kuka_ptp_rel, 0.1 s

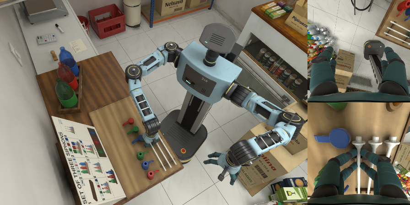R joints 87 16 -98 82 -91 81 87, 491 -19 30, 0 0 -100, -94 35 0, 3, tips 19 -9 131, 19 10 131, -19 9 131, -19 -10 131. L joints 143 57 -126 89 116 -101 116, 465 348 289, 0 0 -100, 0 -100 0, 112, tips 19 66 131, 19 -66 131, -19 -66 131, -19 66 131. Torso joints 687. Base. Camera 867 230 1165, -45 -31 -84, -64 76 7

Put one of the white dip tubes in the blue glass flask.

R: PTP_REL {A1 1.02, A2 0.38, A3 0.70, A4 0.42, A5 0.78, A6 1.09, A7 -0.09}
R: GRIP(0.0)
L: PTP_REL {A1 0.05, A2 0.05, A3 0.00, A4 0.08, A5 -0.01, A6 -0.02, A7 0.04}
